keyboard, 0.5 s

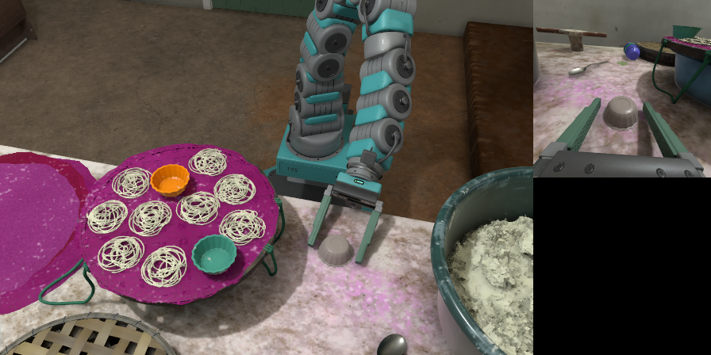R 109 689 460, -39 34 -85, -91 0 42, 77. Camera 703, -2 74 68, 100 2 0

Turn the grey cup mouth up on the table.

> a1 f1 s1 x7
